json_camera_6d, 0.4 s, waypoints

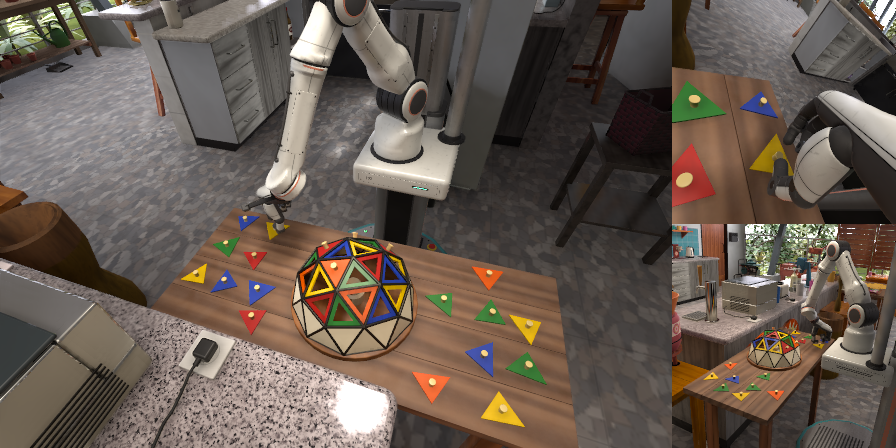R -201 0 1105, 3 72 70, -47 -61 64, 14, tips 25 42 154, 25 92 156, 9 62 105, -14 57 94, -30 55 84. Base. Camera 789, -4 -71 -70
{"arm": {"position": [-0.201, 0.000, 1.105], "rotation": [-0.883, 0.344, -0.319, -0.468, -0.608, 0.642], "gripper": 0.014, "thumb": [0.025, 0.042, 0.154], "index": [0.025, 0.092, 0.156], "middle": [0.009, 0.062, 0.105], "ring": [-0.014, 0.057, 0.094], "little": [-0.030, 0.055, 0.084]}, "base": [0.000, 0.000, 0.000]}

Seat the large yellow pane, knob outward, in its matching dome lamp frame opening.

{"arm": {"position": [-0.201, 0.008, 1.112], "rotation": [-0.883, 0.344, -0.319, -0.468, -0.607, 0.642], "gripper": 0.012, "thumb": [0.025, 0.044, 0.154], "index": [0.025, 0.090, 0.156], "middle": [0.009, 0.062, 0.105], "ring": [-0.014, 0.057, 0.094], "little": [-0.030, 0.055, 0.084]}, "base": [0.000, 0.000, 0.000]}
